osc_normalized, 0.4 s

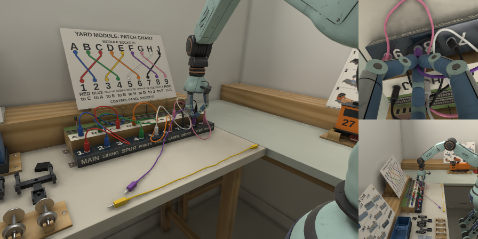R 559 -166 79, 0 0 -100, 69 72 0, 2, tips 0 -9 145, 7 4 145, -8 4 145. Base. Camera -39 349 326, 76 -56 -33, -58 -81 4

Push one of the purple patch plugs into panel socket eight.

[-0.006, -0.003, -0.079, 0.000, 0.000, 0.000, 1.00, 0.000, 0.047, -0.025, -0.067, -0.040, -0.040, 0.057, -0.035, -0.038, 0.000, 0.000, 0.000]
